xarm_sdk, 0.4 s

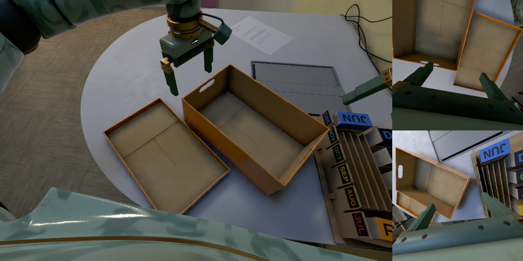R 430 -298 286, 15 24 -96, 1 -97 -24, 110. L 482 93 240, -6 -9 -99, -82 57 0, 110. Base. Head 11 60. Camera 146 13 570, 49 10 -87, 20 -98 0
right.set_servo_cartesian([430.3, -298.3, 286.5, -166.1, -8.7, -1.6])
right.set_gripper_position(850)
left.set_servo_cartesian([481.9, 92.9, 240.3, -180.0, -6.2, -124.8])
left.set_gripper_position(850)
base.move(0.0, 0.0, 0.0)
head.move(11.5, 60.2)

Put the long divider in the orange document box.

right.set_servo_cartesian([429.0, -297.9, 266.3, -166.1, -8.6, -1.6])
left.set_servo_cartesian([480.8, 92.0, 221.4, -179.7, -6.0, -124.8])
